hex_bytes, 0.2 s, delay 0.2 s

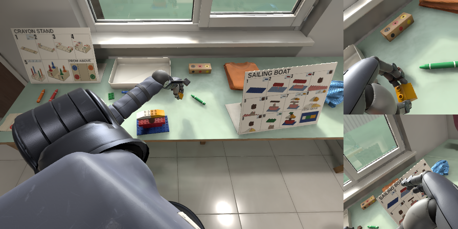R 369 219 190, -53 53 66, 77 -3 64, 96, tips 15 -12 123, 21 106 124, 4 106 125, -13 107 122, -28 104 102. L 38 634 581, 20 98 -5, -29 1 -96, 26, tips 15 -28 124, 24 -68 125, 7 -69 125, -10 -41 57, -22 -41 52. Base. Head 49 54. Camera 1455, 0 81 58, 100 0 0

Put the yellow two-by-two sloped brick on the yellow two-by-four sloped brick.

80080080080080080000080080080080080080080080080080080080080080080074E9566858578076DDE2E80180D80D8017F28038008008008047EA7F6800800800800800800800800
